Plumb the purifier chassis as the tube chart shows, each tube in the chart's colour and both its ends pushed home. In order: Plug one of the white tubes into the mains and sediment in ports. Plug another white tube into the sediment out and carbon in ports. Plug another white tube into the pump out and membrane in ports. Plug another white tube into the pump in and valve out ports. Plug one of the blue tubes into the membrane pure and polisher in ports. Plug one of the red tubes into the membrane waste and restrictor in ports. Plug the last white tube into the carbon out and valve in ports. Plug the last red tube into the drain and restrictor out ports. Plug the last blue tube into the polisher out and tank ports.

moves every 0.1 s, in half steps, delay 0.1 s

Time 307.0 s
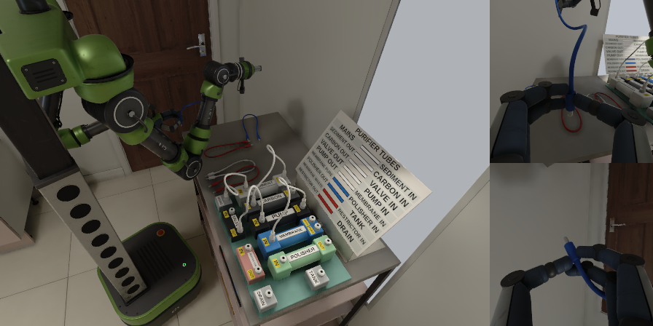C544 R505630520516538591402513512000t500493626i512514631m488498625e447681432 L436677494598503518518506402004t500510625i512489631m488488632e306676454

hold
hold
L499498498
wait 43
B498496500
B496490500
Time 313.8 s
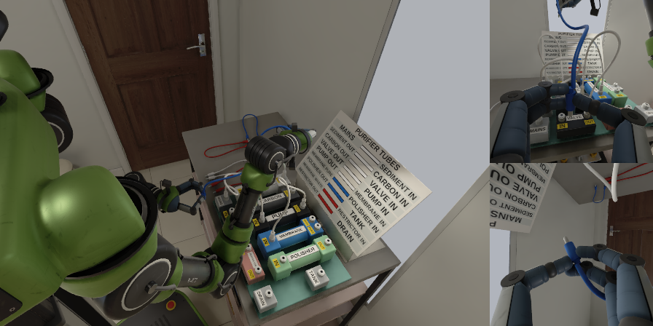C544 R542630415515538591401513511000t500493626i512514632m488497625e485681326 L473677388598503520519507402004t500510625i512489631m488488632e344677345

B479447501
B480451501
B482457501
B485462501
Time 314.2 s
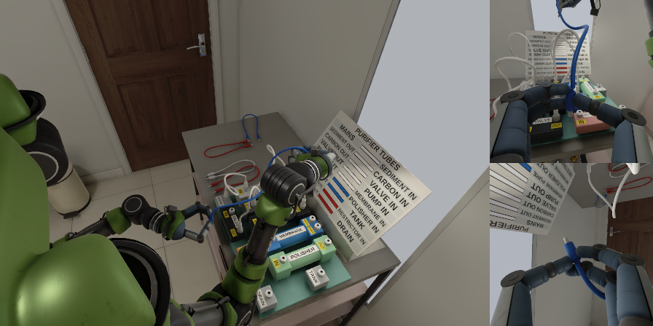C544 R550630392514538592401513510000t500493626i512514632m488497625e493681303 L481677365598503520520507402004t500510625i512489631m488488632e352677322

B487469501
B490475501
B492482501
B495488500
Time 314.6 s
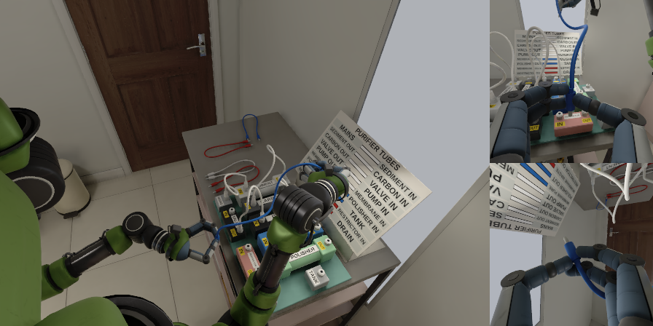C544 R555630377514538592401513510000t500493626i512514632m488497625e499681287 L486677350598503520520507402004t500510625i512489631m488488632e358677306

hold
hold
hold
hold
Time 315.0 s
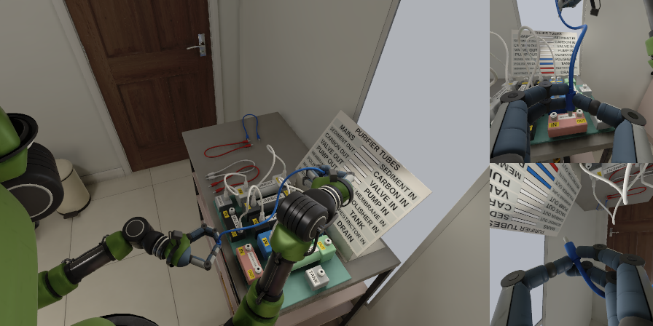C544 R556630375514538592401513510000t500493626i512514632m488497625e500681286 L487677348598503520520506402004t500510625i512489631m488488632e358677305

hold
hold
hold
hold
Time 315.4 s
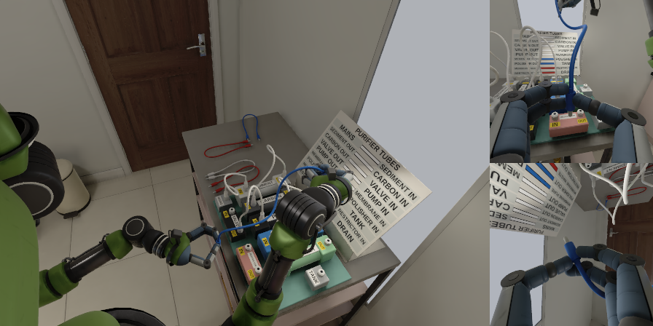C544 R556630375514538592401513510000t500493626i512514632m488497625e500681286 L487677348598503520520506402004t500510625i512489631m488488632e358676305

hold
hold
hold
hold
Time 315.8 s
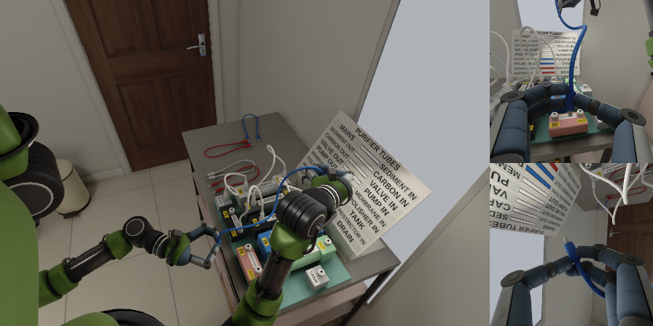C544 R556630375514538592401513510000t500493626i512514632m488497625e500681286 L487677348598503520520506402004t500510625i512489631m488488632e358676305

hold
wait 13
R503510501495494504500 L506502498
R509526508486488509500 L514506497
R520552515475476515500 L527512499
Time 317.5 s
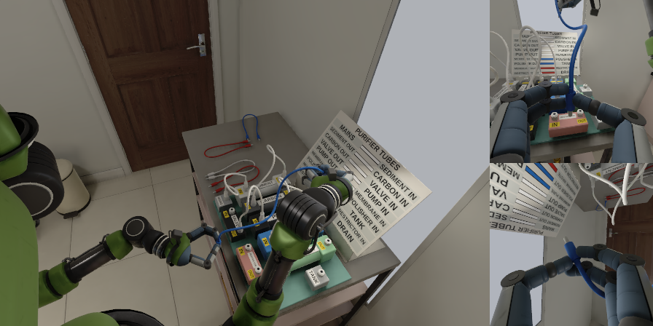C544 R556632376512540591401512507000t500493626i512514632m488497625e501681286 L488677348598503520520506402004t500510625i512489631m488488632e358677306

R528572520465464522500 L538518500
R533590523458454527500 L551524500
R535600522453448530500 L561528499
R534606520452444533500 L571530497501500497500
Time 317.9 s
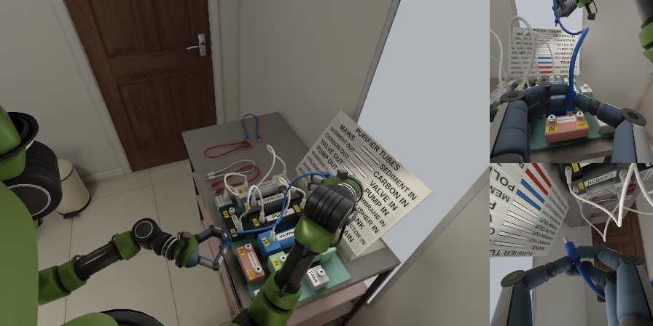C544 R560645380487558581401498485000t500493626i512514632m488497625e510676290 L495681348598503520520506402004t500510625i512489631m488488632e361680312

R534608518452444533500 L577532497
R531612517454442532500 L579530497
R528616514456444534500 L579526497
R522622509461448530500 L575520496t500486491i500516490m500517489
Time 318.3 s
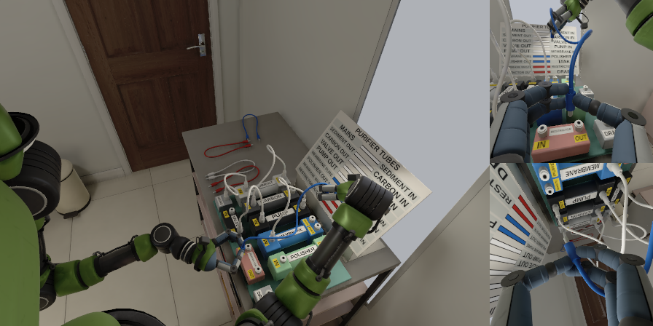C544 R565663382454570555413474459000t500493626i512514632m488497625e521666295 L507685348598502520520507402004t500510625i512489631m488488632e369685321

R516624505466456526500 L569516498500502500500t500487492i500515491m500516490
R509618501479470518500 L561512499
R504608499 L552510499
R499590498495494504500 L544506498501502502500
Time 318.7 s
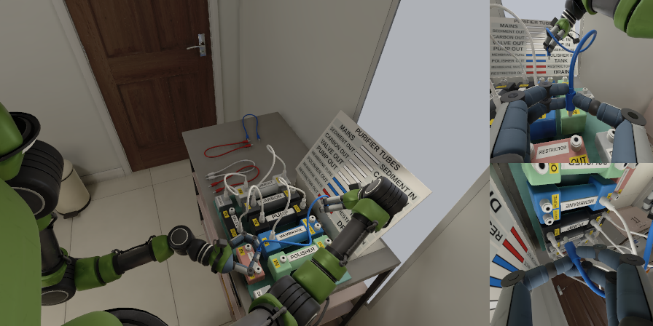C544 R567682383436569533426457448000t500493626i512514632m488497625e527659299 L518688348598502519519507402004t500510625i512489631m488488632e378688326

R497572497 L535504499
R497554499 L527502499501502502500
R497540499 L519502500
R497524499 L511500501500502500500
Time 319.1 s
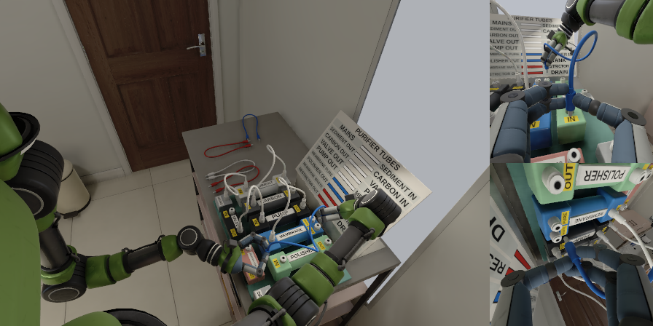C544 R567692383436569532427456448000t500493626i512514632m488497625e526660299 L523689348598503519518507402004t500510625i512489631m488488632e383689328

R497514499
L501500497
hold
hold
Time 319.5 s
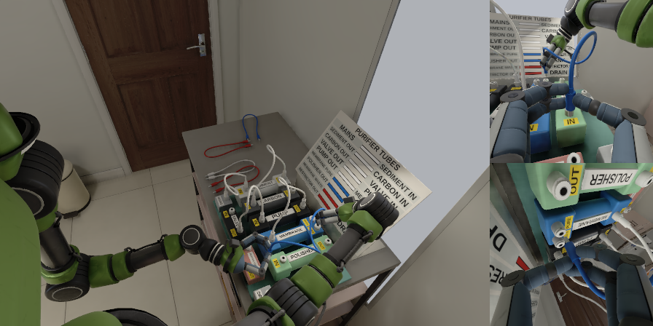C544 R567694383436570532427456448000t500493626i512514632m488497625e526661298 L524689348598502518518507402004t500510625i512489631m488488632e384690328

hold
hold
hold
hold
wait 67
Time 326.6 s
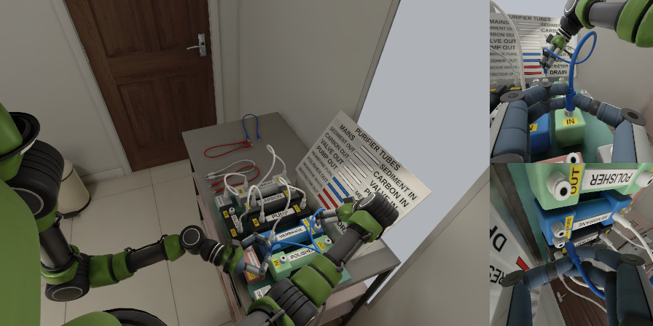C544 R567694383436570532427456448000t500493626i512514632m488497625e526661298 L524689348598503518518507402004t500510625i512489631m488488632e384690329

hold
hold
hold
hold
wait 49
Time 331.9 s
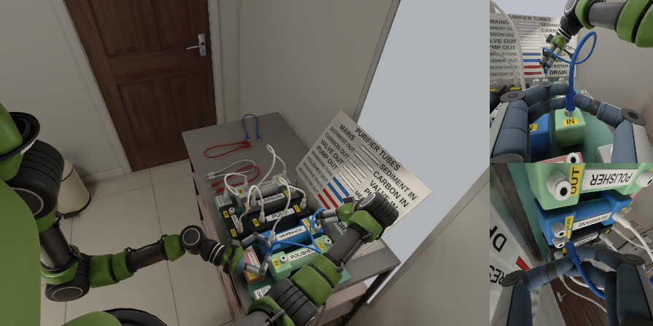C544 R567694383436570532427456448000t500494626i512514632m488496625e526661298 L524689348598502518518507402004t500510625i512489631m488488632e384690329

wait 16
R497498499501500496500
R494498502504500486500
R492502503506500479500
R492508503504500482500
R494514500
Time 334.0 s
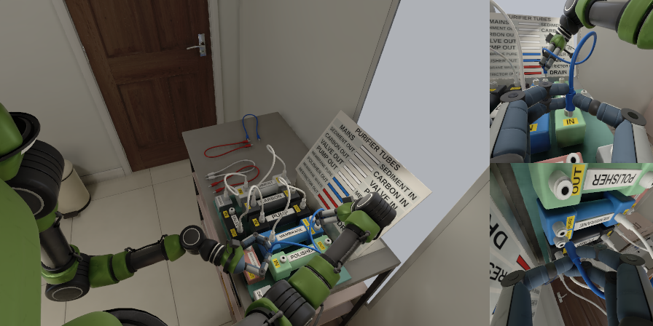C544 R566695383441573534424463447000t500494626i512514632m488496625e523664297 L524689348598503518518507402004t500510625i512489631m488488632e384690329

R497518499
R499518498
R499516498
R499512498
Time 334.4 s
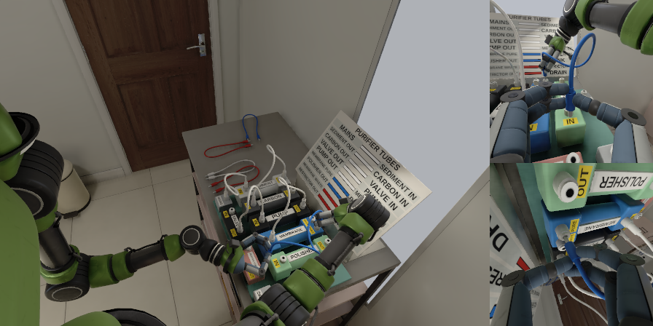C544 R566697383443575534423465447000t500494626i512514632m488496625e522665297 L524689348598503518518507402004t500510625i512489631m488488632e384690329

R499510498
R499510498
hold
hold
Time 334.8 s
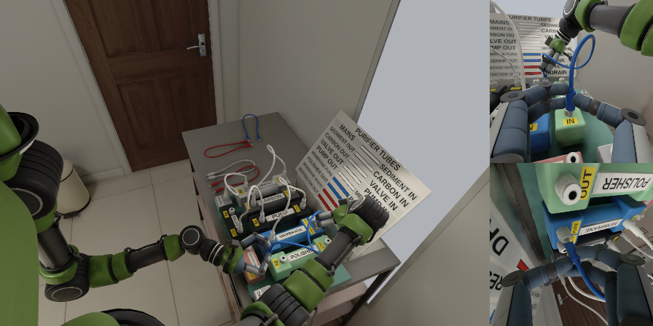C544 R566698383443575534423465447000t500494625i512515632m488496624e522665297 L524689348598502518518507402004t500510625i512489631m488488632e384690329

hold
L500498500
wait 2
R497508497
R497510497
hold
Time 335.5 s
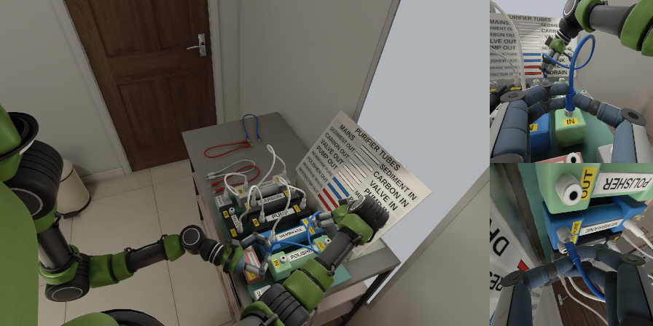C544 R566698383443575534423466447000t500494625i512515632m488496624e522665297 L524689348598502518518507402004t500510625i512489631m488488632e384690329

hold
R499510496
hold
R499506496
hold
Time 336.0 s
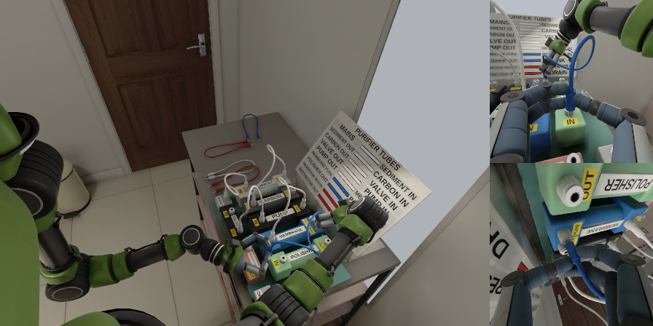C544 R566699383443575534423465447000t500494625i512515632m488496624e522665297 L524689348598502518518507402004t500510625i512489631m488488632e384690329

hold
R499504498t500518486m500493496
R499502498t500509493i500483491m500502500
R499500498t500495501i500496497m500515505
R499500498499500498500t500487504i500504499m500518505
